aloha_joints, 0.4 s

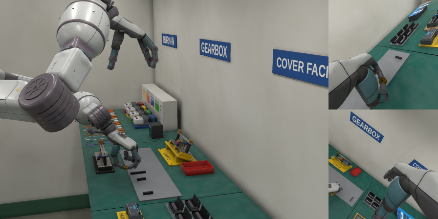R joints 112 59 -48 117 -104 105 -131, 630 -289 538, 0 0 -100, 100 0 0, 119, tips 21 -14 152, 30 130 154, 6 130 155. L joints 92 37 -89 114 39 -58 55, 658 -41 65, 2 -5 -100, -84 54 -4, 9, tips 24 -36 133, 26 -76 135, 9 -54 80. Torso joints 471. Base. Camera 266 -1655 691, 32 92 -22, 94 -34 -2
[1.614, 0.646, -1.562, 1.985, 0.674, -1.020, 0.968, 0.07, 0.024, -0.036, 0.133, 0.026, -0.076, 0.135, 0.009, -0.054, 0.080, 1.952, 1.038, -0.830, 2.042, -1.809, 1.827, -2.291, 1.00, 0.021, -0.014, 0.152, 0.030, 0.130, 0.154, 0.006, 0.130, 0.155, 0.471, 0.000, 0.000, 0.000]

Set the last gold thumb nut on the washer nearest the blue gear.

[1.632, 0.851, -1.556, 2.124, 0.723, -0.986, 0.922, 0.00, 0.025, -0.040, 0.131, 0.027, -0.071, 0.133, 0.009, -0.055, 0.079, 1.955, 1.036, -0.829, 2.042, -1.810, 1.829, -2.291, 1.00, 0.021, -0.014, 0.152, 0.030, 0.130, 0.154, 0.006, 0.130, 0.155, 0.471, 0.000, 0.000, 0.000]
